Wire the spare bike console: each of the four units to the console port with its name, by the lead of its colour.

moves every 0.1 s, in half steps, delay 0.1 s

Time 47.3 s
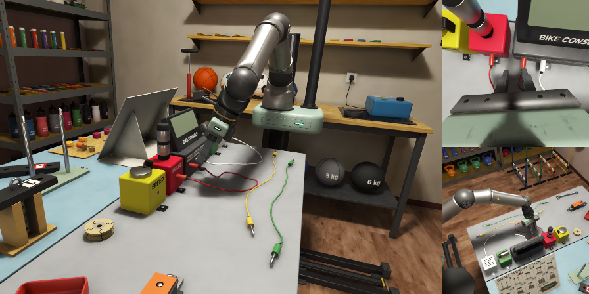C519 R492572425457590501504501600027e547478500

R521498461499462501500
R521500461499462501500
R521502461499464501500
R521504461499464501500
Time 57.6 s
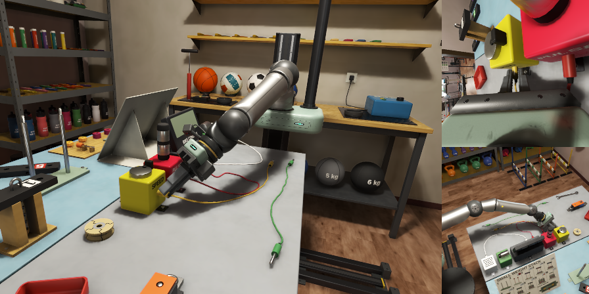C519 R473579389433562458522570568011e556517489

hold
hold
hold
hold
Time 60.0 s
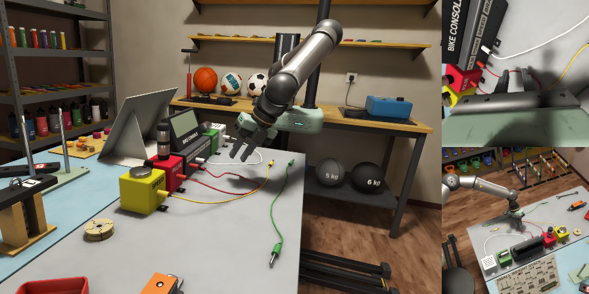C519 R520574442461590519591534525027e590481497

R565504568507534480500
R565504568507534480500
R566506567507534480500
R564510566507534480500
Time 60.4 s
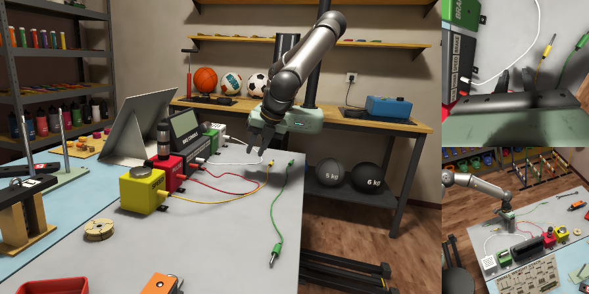C519 R537575458484594531598517499027e593473501

R562514565507534480500
R560516559508534482500
R554514550508532482500
R541512536506528483500
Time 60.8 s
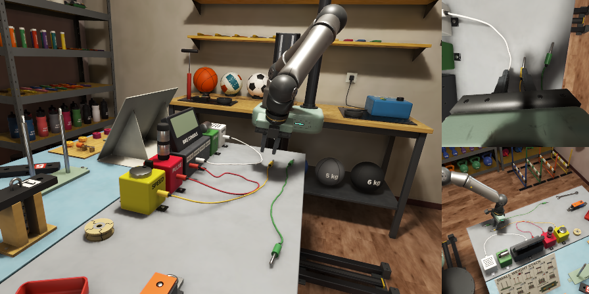C519 R548578470503593537597506477027e593469503

R526508522505524485500
R512504510
R503500503500504497500
hold
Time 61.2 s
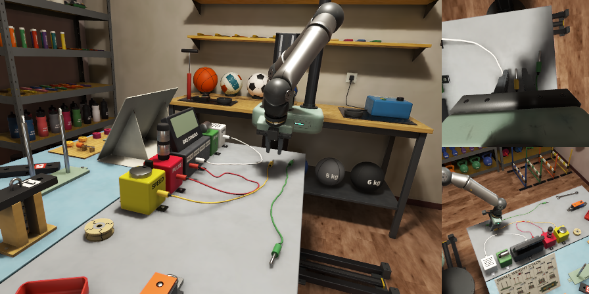C519 R552579473513592538594500467027e590468503

hold
R492504486500502500500
R486510470500504500500
R486518467500504500500
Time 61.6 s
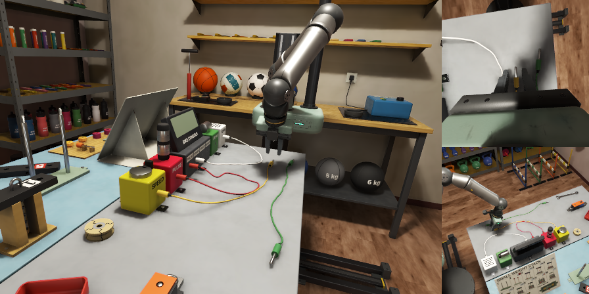C519 R550580470514592538594500465027e589471501

R488526473500506500500
R494532481
R496532490
R499524496
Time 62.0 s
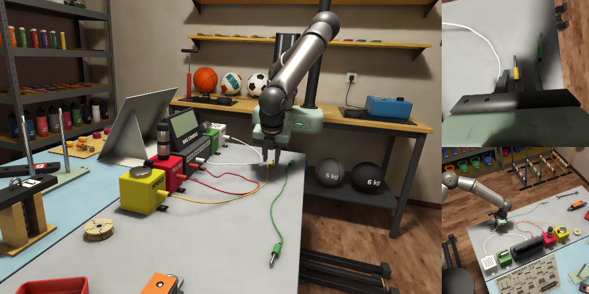C519 R548586465515591538593500463027e586477498

R499514499500500500500
hold
hold
R500500500500500500472
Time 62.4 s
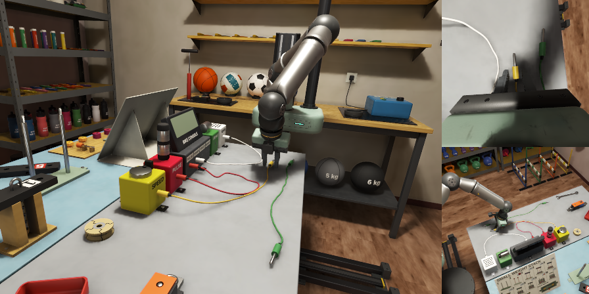C519 R548588465515591538593500463027e586479497

hold
hold
hold
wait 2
R497484500
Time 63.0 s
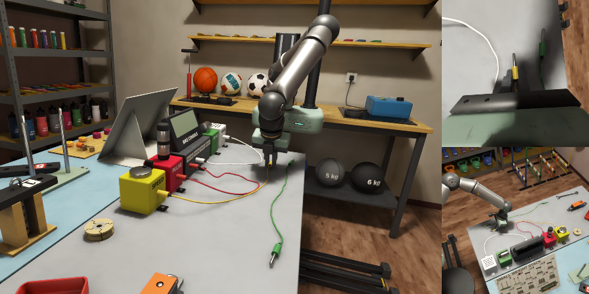C519 R548588465515591538593500463012e586479497

R492468500500498500500
R487462498500488500500
R485462495500476500500
R482466492500468500500
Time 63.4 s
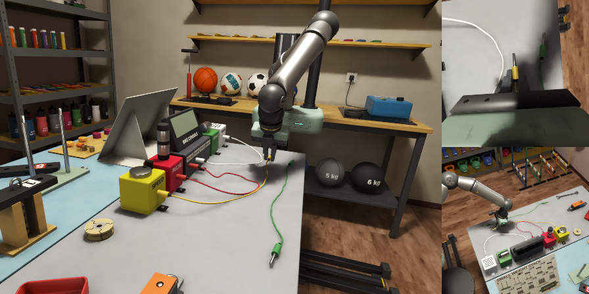C519 R546581465512591539596500472012e586475499

R475470490500464500500
R471476489500462500500
R467482487500462500500
R465486486500464500500
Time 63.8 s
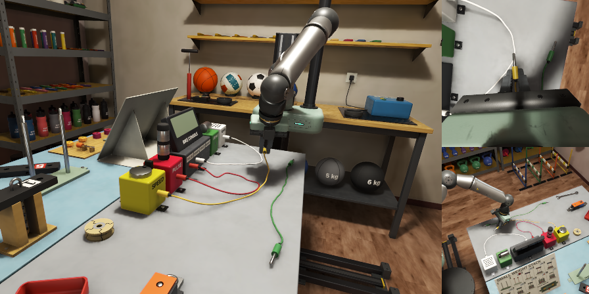C519 R540575462500591540600500500011e585473500

R464490487501464501500
R462494486500462500500
R462496486500462500500
R462498486499464501500
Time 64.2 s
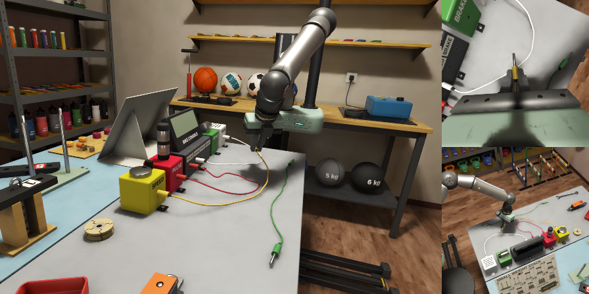C519 R531573459489591539596500528011e583473499

R462500486499464501500
R461500487500464500500
R461502487500462500500
R464502487500462500500
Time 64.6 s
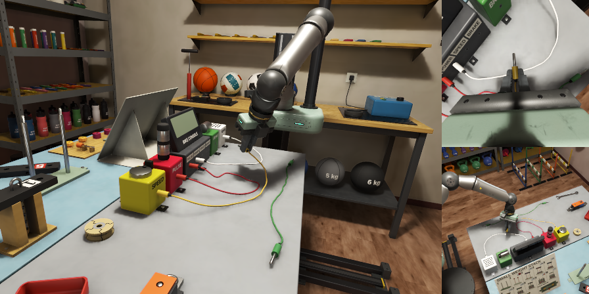C519 R523573456478591534584500554011e581473499

R462502488500464500500
R461506490500464500500
R461508490499464501500
R462508491499462501500
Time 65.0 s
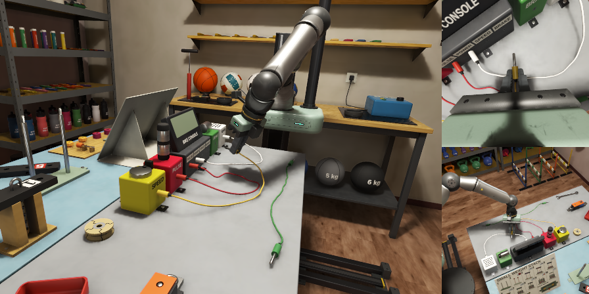C519 R514575453469591527566500576011e578473499

R462510494500462500500
R463516498500464500500
R466520501500464500500
R473516503500468500500
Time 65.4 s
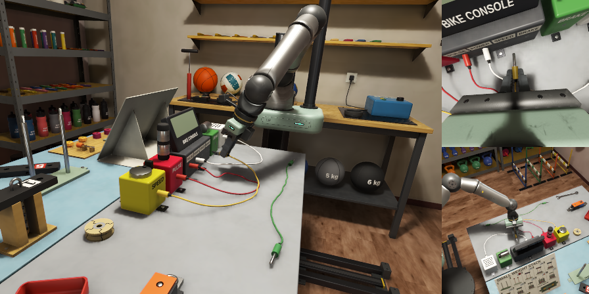C519 R506578453463591517541500591011e574471500

R483514505500474500500
R493508504500486500500
R497502500
hold
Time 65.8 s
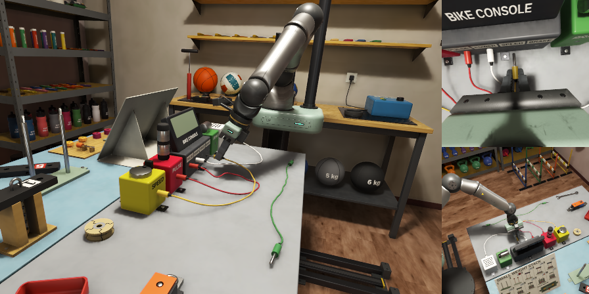C519 R504580453461591512530500595011e572470500

R500500500500500500500
R499500501
R494500503499500499500
R490500504497500497500
R488500505
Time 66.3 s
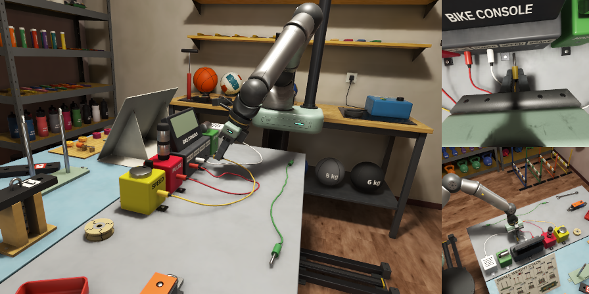C519 R503580454462592512530500595011e571470501

R487500504
R484500504
R481500506
R480500508
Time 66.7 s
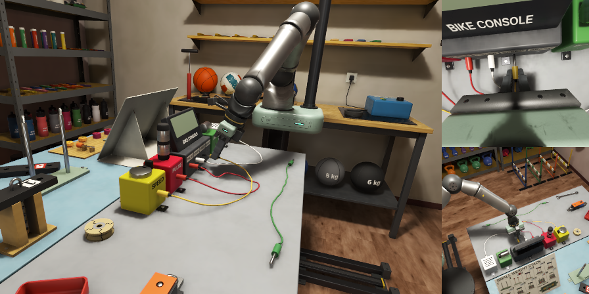C519 R499580455462592511530500595011e568470501

R480500508
R476498509501500501500
R471498513503502503500
R470498514503502506500
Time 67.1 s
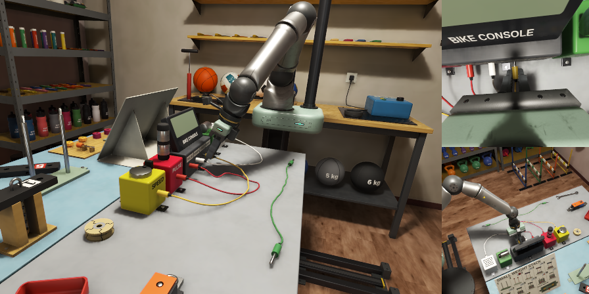C519 R496580456463592511530500596012e566470501

R467498517504504507500
R470498517503504506500
R461498519
R457498521
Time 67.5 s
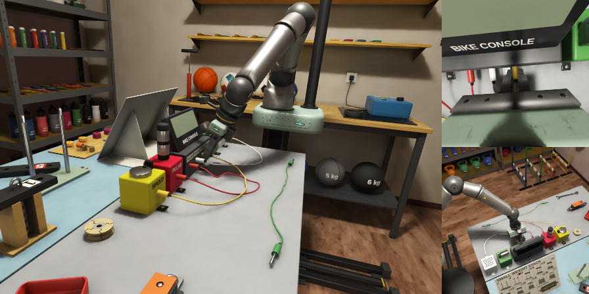C519 R494580456462592511530500595011e565470501

R452498522
hold
hold
R470500514502502509500
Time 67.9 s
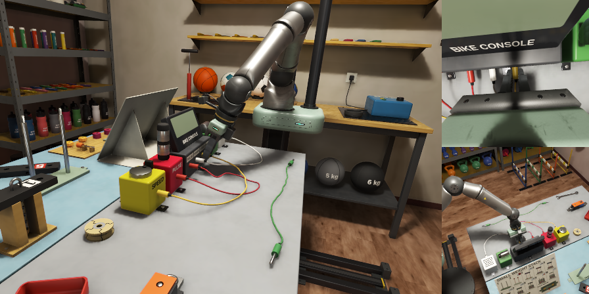C519 R494580456464592511530500595011e564469501

R485500508501500504500
R494500503
R500500500
R500500500
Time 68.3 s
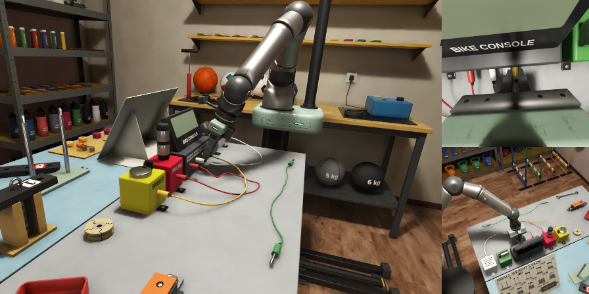C519 R494580456463592511530500595011e565470501

R500500500501500501516
R500500500500500500500
hold
hold
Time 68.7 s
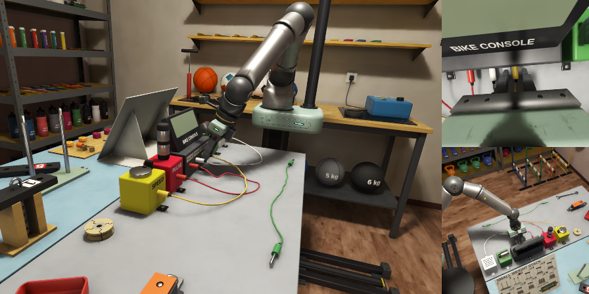C519 R494580456462592512530500595027e565470501

hold
hold
hold
hold
R504484499
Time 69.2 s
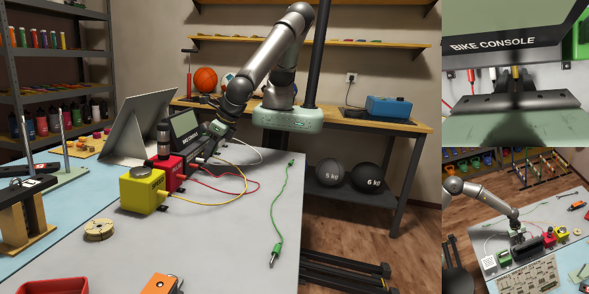C519 R494580456462592512530500595027e565470501

R510470499500502500500
R521464502500512500500
R535470506500524500500
R543478509500532500500
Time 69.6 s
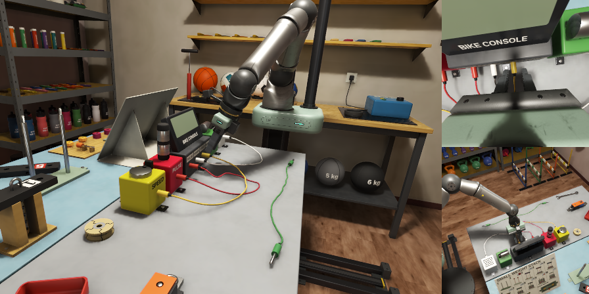C519 R499573457464592515539500592027e570466503

R548488511500534500500
R549494512501536501500
R552498512503536500500
R552502512501536499500
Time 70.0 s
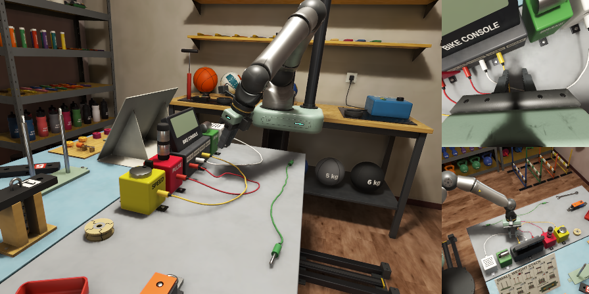C519 R510571459469592525562500578027e577467503

R552504512500536500500
R552502512500536500500
R552504512500536500500
R552504512500536500500
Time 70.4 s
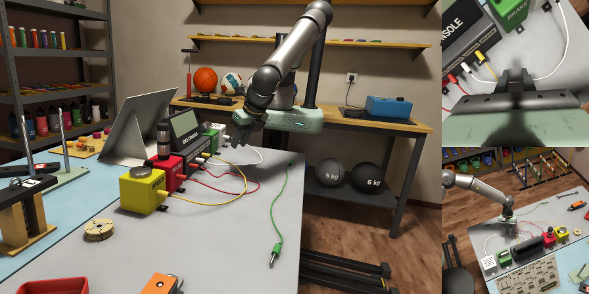C519 R522572462477592532581500558027e582468502

R553504511501536499500
R553504511501536499500
R550504511500536500500
R552504512500536500500
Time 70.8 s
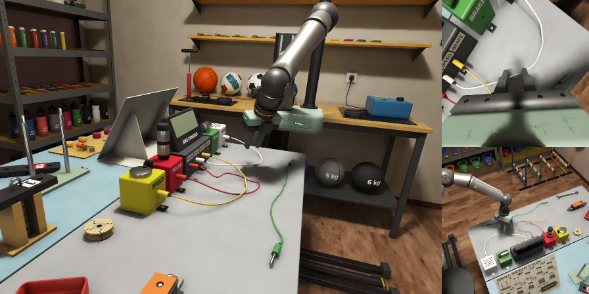C519 R533573464486592537594500534027e587469503

R553504511500536500500
R552504509501536499500
R552506509501534499500
R552508509500536500500
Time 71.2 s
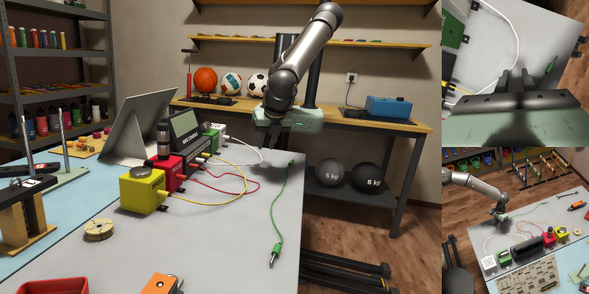C519 R545574467497592540600500507027e591468503

R553508508500536500500
R552508509500536500500
R552512509500536500500
R551514508500536500500
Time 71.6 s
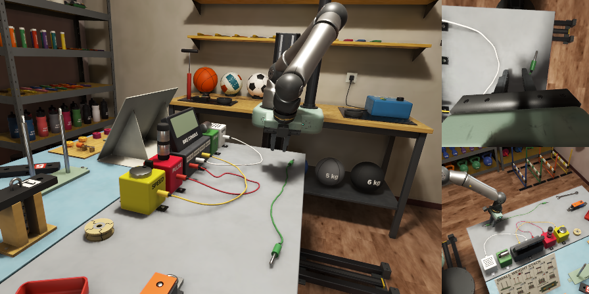C519 R557576469508592539598500479027e595468505

R548516508501534499500
R539514505501530499500
R528510504500526500500
R515506502500516500500
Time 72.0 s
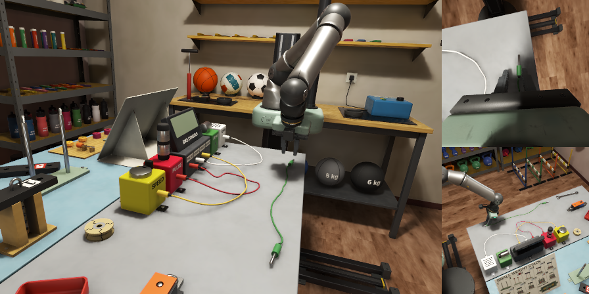C519 R566579470518592536589500455027e597468505

hold
hold
hold
R500516500
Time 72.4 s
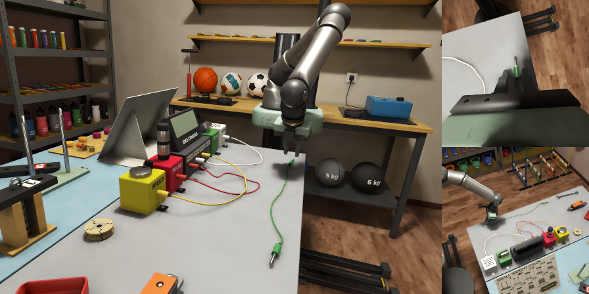C519 R566579470518592536589500454027e597468505

R500532500
R500538497
R500534497
R501524499
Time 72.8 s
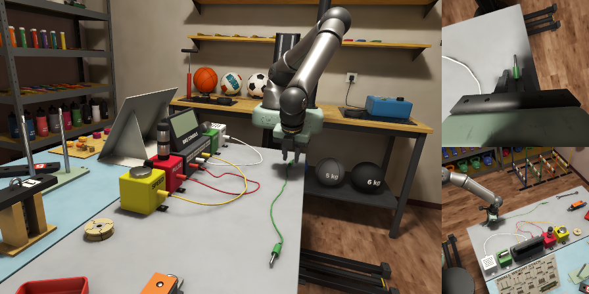C519 R566587470518591536589500454027e597473502

R500512500
R500504500
hold
R500500500500500500472
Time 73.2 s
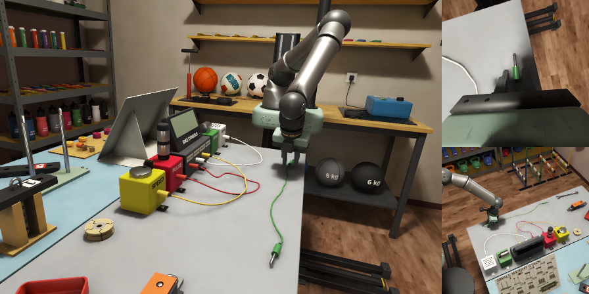C519 R566588470518591536589500454027e597474502

hold
hold
hold
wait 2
R496486501
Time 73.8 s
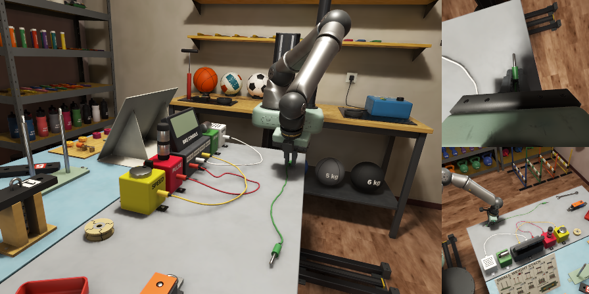C519 R566588470518591536589500454011e597474502

R491470502500498500500
R487460504500488500500
R483460505500476500500
R477464507500468500500
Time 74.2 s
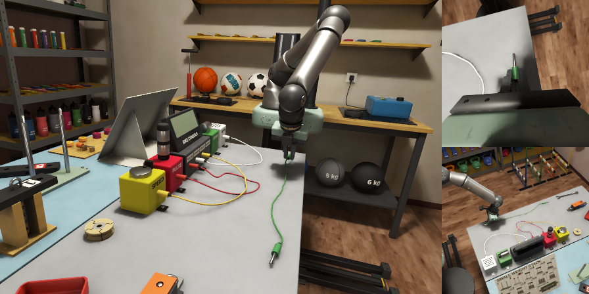C519 R563580471515592537593500463011e596469505

R473470509500466500500
R467476508500464500500
R463482510500464500500
R461486511500464500500
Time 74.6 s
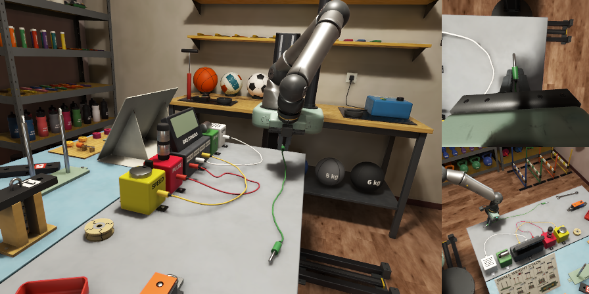C519 R556575473504592540599500489011e595465507

R460490512500464500500
R460494512500464500500
R460496512501464501500
R458498511501464501500
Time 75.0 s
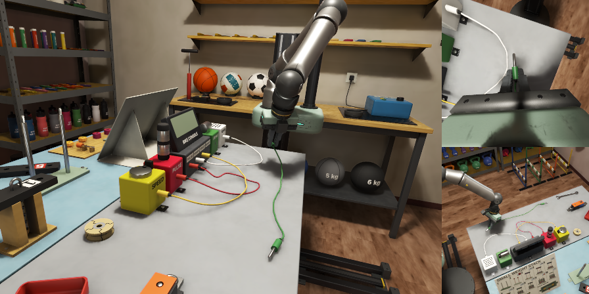C519 R547573475493591540599500517011e594463508

R458500511500464500500
R460500512500464500500
R460498512500464500500
R457500512500464500500
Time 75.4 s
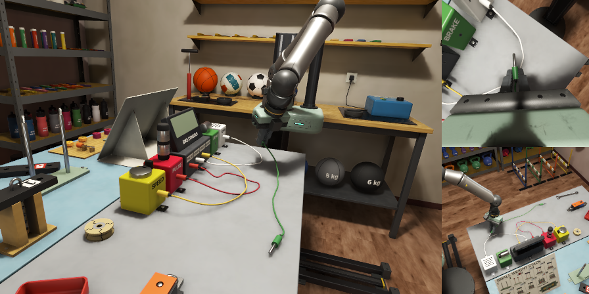C519 R537573478481591536588500547011e592460510

R457502512500466500500
R460502512500464500500
R460502512499464501500
R458504511499464501500
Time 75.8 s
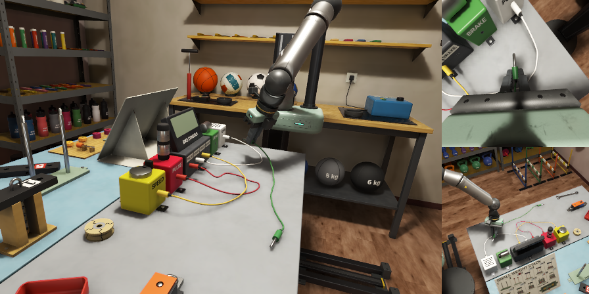C519 R529574481473591530574500567011e589457511

R458506511500464500500
R460510512500464500500
R463512513500464500500
R464516511500466500500
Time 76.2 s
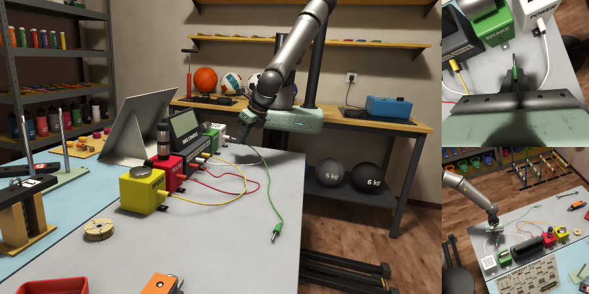C519 R520576483466591522553500585011e585455512

R464518511500466500500
R473518509500468500500
R481514506500474500500
R491508502500486500500
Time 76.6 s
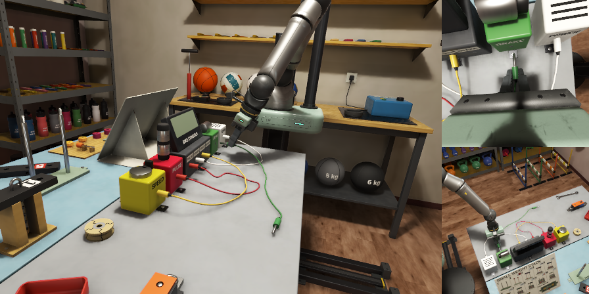C519 R514579485462591513531499595011e580455512

hold
R500500500
hold
hold
R496500501499500499500
